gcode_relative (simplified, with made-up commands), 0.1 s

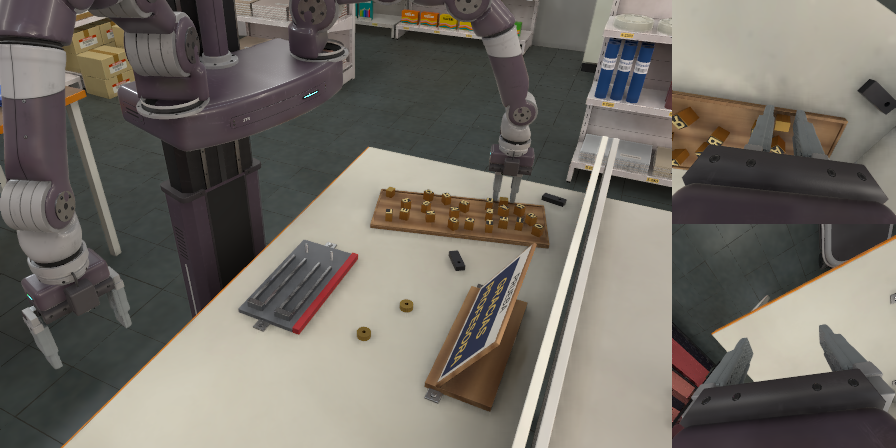R 294 -520 173, -1 1 -100, 0 100 1, 94. L 437 432 31, -1 0 -100, 87 49 -1, 29. Base. Camera 945 -686 751, -57 59 -57, 73 69 -2

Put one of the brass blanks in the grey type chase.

T2 G91 G1 X0.9 Y-0.2 Z0.2 A0.0 B0.0 C0.0 S0.0
